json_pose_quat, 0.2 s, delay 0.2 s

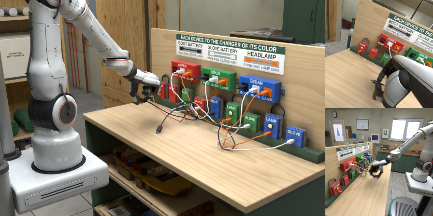R 541 228 102, 15 22 -97, 99 3 16, 0, tips 25 52 155, 26 76 157, 9 64 88, -15 62 79, -32 60 72. Base. Camera -312 -1111 570, 55 78 -30, 81 -58 -2
{"arm": {"position": [0.541, 0.228, 0.102], "rotation": [0.022, -0.683, -0.719, -0.131], "gripper": 0.000, "thumb": [0.025, 0.052, 0.155], "index": [0.026, 0.076, 0.157], "middle": [0.009, 0.064, 0.088], "ring": [-0.015, 0.062, 0.079], "little": [-0.032, 0.060, 0.072]}, "base": [0.000, 0.000, 0.000]}

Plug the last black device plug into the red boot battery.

{"arm": {"position": [0.563, 0.269, 0.092], "rotation": [-0.004, -0.776, -0.613, -0.149], "thumb": [0.028, 0.076, 0.142], "index": [0.031, 0.053, 0.142], "ring": [-0.014, 0.061, 0.078], "little": [-0.031, 0.060, 0.071]}}
